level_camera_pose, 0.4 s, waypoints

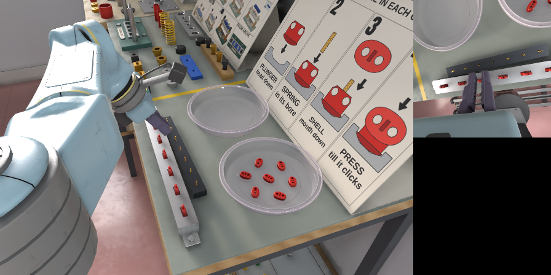R -87 385 469, 49 85 16, 31 0 -95, 10. Base. Camera 445, -1 66 75, 100 2 0
R478596367549585516531500405010 B500500500

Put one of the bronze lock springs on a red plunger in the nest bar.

R476599384507600502531500405010
